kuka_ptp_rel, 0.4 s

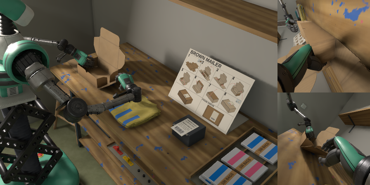R joints 28 50 -19 74 136 -76 -92, 500 -258 92, 17 69 -70, 17 68 71, 32, tips 15 23 125, 21 70 126, 4 70 126, -12 71 122, -28 73 109. L joints 41 54 -56 111 52 -33 -66, 534 118 33, 79 2 -61, 10 98 17, 0, tips 14 -42 122, 21 -55 126, 2 -50 125, -12 -48 120, -27 -49 110. Torso joints 246. Base. Camera -305 -1476 1060, 50 65 -58, 79 -61 0

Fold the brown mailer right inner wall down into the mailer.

R: PTP_REL {A1 14.82, A2 4.26, A3 -10.29, A4 15.78, A5 -19.28, A6 5.83, A7 22.38}
R: GRIP(33.3)
L: PTP_REL {A1 0.14, A2 -0.18, A3 -0.08, A4 -0.30, A5 0.21, A6 -0.02, A7 -0.21}
